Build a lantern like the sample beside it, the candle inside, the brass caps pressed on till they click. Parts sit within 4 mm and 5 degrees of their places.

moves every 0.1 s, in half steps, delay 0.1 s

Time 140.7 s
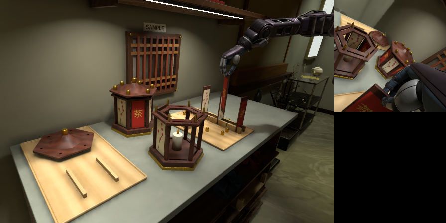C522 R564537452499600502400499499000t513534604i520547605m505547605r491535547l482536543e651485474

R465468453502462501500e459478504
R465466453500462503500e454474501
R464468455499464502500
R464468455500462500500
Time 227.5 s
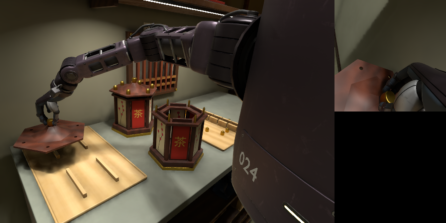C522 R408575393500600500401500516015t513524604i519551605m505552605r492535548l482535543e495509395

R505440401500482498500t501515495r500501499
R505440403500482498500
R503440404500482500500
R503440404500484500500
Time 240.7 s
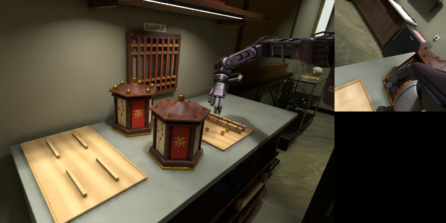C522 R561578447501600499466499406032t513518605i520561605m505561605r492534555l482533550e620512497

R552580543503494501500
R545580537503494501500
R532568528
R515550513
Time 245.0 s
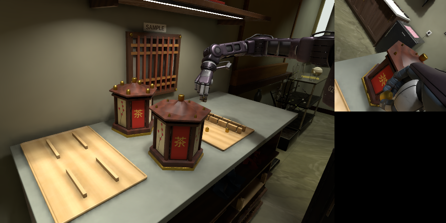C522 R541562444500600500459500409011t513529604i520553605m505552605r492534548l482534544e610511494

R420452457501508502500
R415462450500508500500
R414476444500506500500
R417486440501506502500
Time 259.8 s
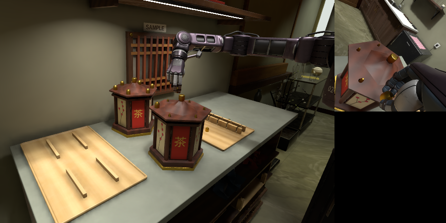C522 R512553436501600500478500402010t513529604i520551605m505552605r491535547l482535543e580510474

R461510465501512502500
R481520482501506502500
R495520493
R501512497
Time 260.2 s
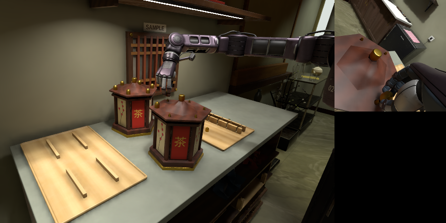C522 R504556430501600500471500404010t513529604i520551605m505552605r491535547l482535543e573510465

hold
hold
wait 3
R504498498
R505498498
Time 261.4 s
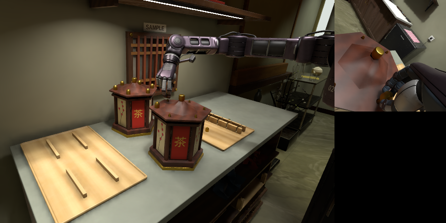C522 R504557430500600500471500404010t513529604i520551605m505552605r491535547l482535543e573511466

R504504500
R505506502t502512496m500494497r500501500
R504504500
R504504498
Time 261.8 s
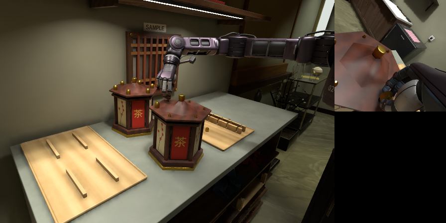C522 R505558431500600500471500404010t513529604i520551605m505551605r491535547l482535543e574512466

R501506497
R501510497
R501510497
R504508498
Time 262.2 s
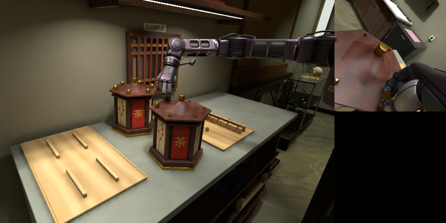C522 R505560431500600500471500404010t514529604i520551605m505551605r491536547l482535543e574513466

hold
R504498498
hold
R501498497
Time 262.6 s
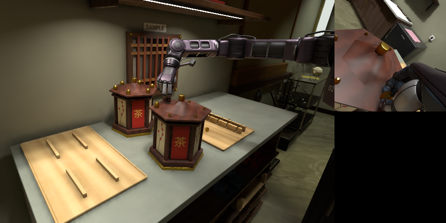C522 R505561431500600500471500404010t514529604i520551605m505551605r491536547l482535543e574513466

hold
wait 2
Rt501510497m500495498
Rt500505499i499497499m500498499
Rt500499500i500501500m500501500
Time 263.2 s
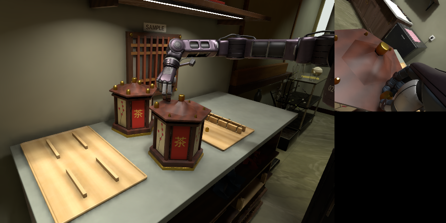C522 R505561431500600500471500404010t514529604i520551605m505551605r491536547l482535543e574513466

Rt500498500i500503500m500503500
Rt500496500i500505500m500504500
Rt500496500m500504500
Rm500502500r500500501l500500501
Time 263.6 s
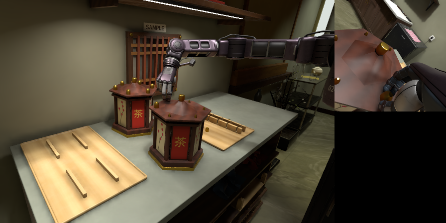C522 R505561431500600500471500404017t514525605i520555605m505555605r491536547l482535543e574513466

Rt500498500l501498502
Rr500498505l500499502
R503492497t499499500r500499503l501499504
R503484497l500499504
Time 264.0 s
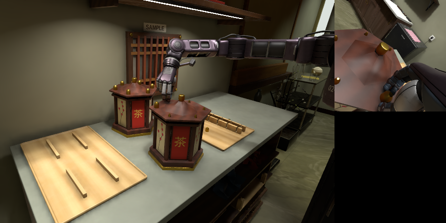C522 R505561431500600500471500404021t513523605i520557605m505556605r491534550l482534545e574513466

R502478499r500500502l500500503
R503476501
R503482501l500500501
Rr500500502
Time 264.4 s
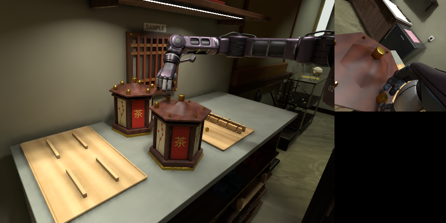C522 R505556431500600500471500404022t513522605i520557605m505556605r491534553l482533548e574512466

hold
Rt500503500i500497500m500498501r500500502l501500501
Rt500506500i500495500m500496501
Ri500494500m500495500
Rt500506500i499494500m500494500
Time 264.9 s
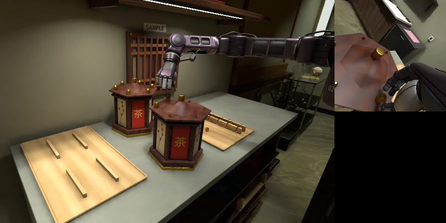C522 R505556431500600500471500404018t513525605i520554606m505555606r491534555l482533550e574511466

Rt500504499i499498499m500497499
Rt502519493i498491497m499491496r500500499l500500499
Rt500505498i500497499m500497499r500500501l500499500
R501504497t502516493i499491497m500492496r500500499l500500499
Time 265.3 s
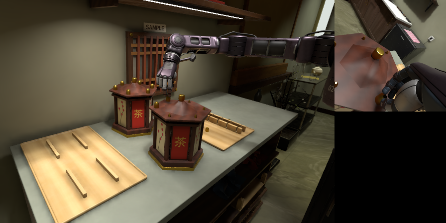C522 R505556431500600500471500404002t513533603i519548604m505548604r491534555l482533550e574511466

R501510497m500495498r500500498l501500498
R501514497t501510496i499494498
R504522498t500502499i499498499m500500501r500500498l501500498
R502526499t500498501i499499500m500502501r500500498l500500498
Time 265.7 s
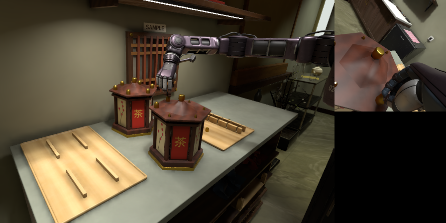C522 R505557431500600500470500404000t513539601i520546604m505544603r492534553l483533548e573512466

R501530502r500500498
R501532502r500501499l500501499
hold
Rl500500501
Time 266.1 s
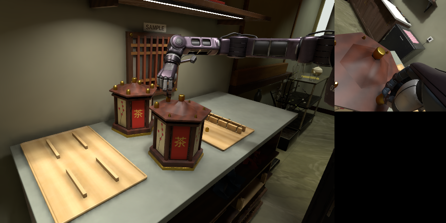C522 R505557431499600499470499404000t513539601i520547605m505544602r492534551l482533546e574512466

Rr500500501
hold
hold
R498520501t500496502i500500499m500504502
R498506501t500493502i500502500m501505502r500500502l500500501
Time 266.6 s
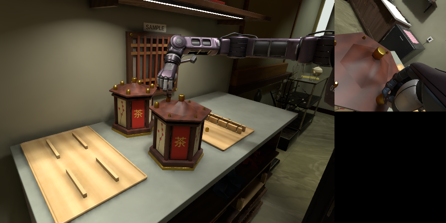C522 R505557431499600499470499404000t513539601i520547605m505544602r492535552l482533547e574512466

R501488502t500480503i501512501m501516503
R507470506t499478503i501513501m501517503l500500501
R526464519500498500500i500511500r500500502l500500501
R551472541500494500500l500500501
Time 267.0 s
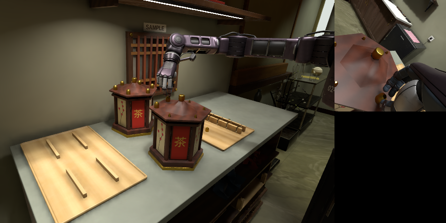C522 R505555432500600500471500404020t513524604i520556605m506557605r492534554l482533548e574511467

R568494560500490500500t500498500l500500501e553492562
R574518568500490500500r500499501
R573540566500490500500l501500501
R572554560499488498500
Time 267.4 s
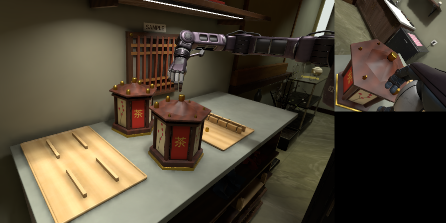C522 R518553443500600500476500403032t512517604i520561605m506561606r492534555l482533549e585510479

R573566551501488497500
R573572542502490499500
R572576534502490499500
R570582530500488500500
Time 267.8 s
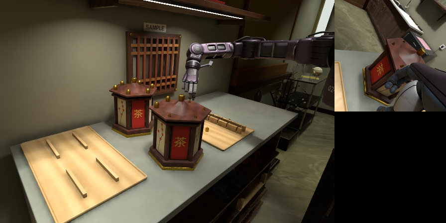C522 R533567455500600500484501401032t513517604i520561605m506561606r492533556l482533550e598515488

R567584527500488500500
R566584526501490497500
R558582523501492497500e523512507
R550582519502492499500
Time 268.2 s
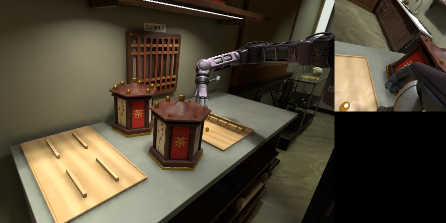C522 R547585461501600501492501400032t513517604i520561605m506561606r492533556l482533550e608519492

R532566512
R517548504500498500500
R504526500
R502510499
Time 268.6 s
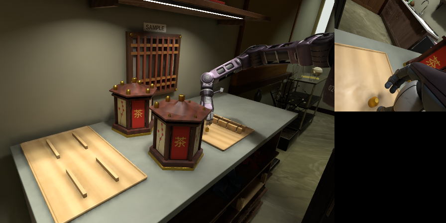C522 R555599464501600501496501400032t513517604i520561605m506561606r492533556l482533550e609522492

hold
hold
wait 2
R499498498
R498498496
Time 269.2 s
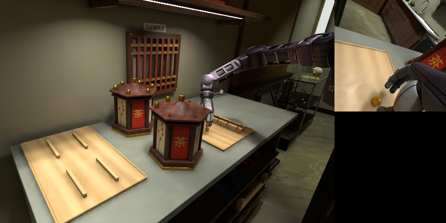C522 R555600464501600501496501400032t513517604i520561605m506561606r492533556l482533550e609523492

hold
hold
R499500498
hold
R501502497
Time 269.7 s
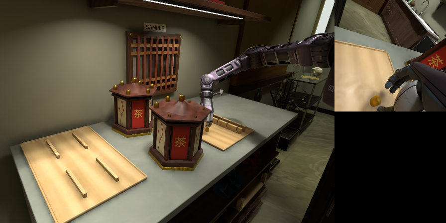C522 R554600464501600501496501400032t513517604i520561605m506561606r492533556l482533550e609523492

R503508497
R505516496i500501500m500499499
R505526496499500503500t500505499i500499500m499496499r500500499
R505532498t500504501i500496501m500495500
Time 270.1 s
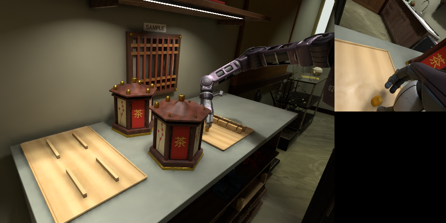C522 R555602464501600501496501400032t513517604i520562605m506561605r492533556l482533550e608524491

R504528498t500504500
R501518497t500503500i500496500m500496500
Rt500504500i500493500m500495500
Rm500495500
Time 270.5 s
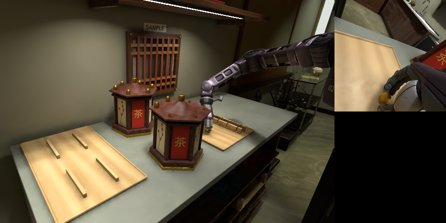C522 R555608464500600500496500400023t513522604i520558606m506556605r492533555l482533550e607527490

Rt500503500i500494500m500495500
Rt500504500i500493500m500495500
Rt500505500i500494500m500495500
R501500497t500501499i500498499m500499499
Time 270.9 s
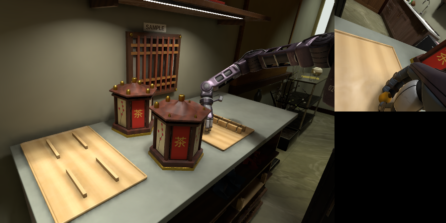C522 R555608464500600500496500400014t513525605i520551606m506550606r492533555l482533550e607527490

Rt501506498i499497498m500498498
Rt501511497i499496498m499497498r500500498l500500498
R502496499t502513496i499494498m499495498
R502482499r500500497
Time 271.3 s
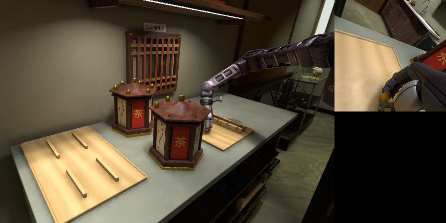C522 R555608464500600500496500400012t512525604i520550605m505549605r492533555l482533549e607527490

R499464494i498492498m500495498l500500498
R496442482500504500500r500500498
R493426468500510500500i498492497r500500498l501500498
R489416455500516500500
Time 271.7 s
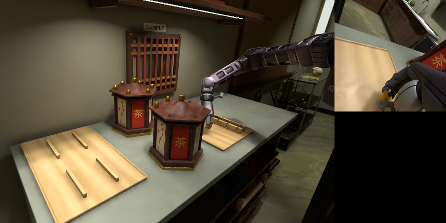C522 R555601462500600500495500400010t513527604i520550606m505549605r492533552l482533547e609524492

R484414444500520500500t501511497r500500498l500501498
R482414440500520500500e505468507
R483414437499520498500
R483414436499522498500r500501498l500500498
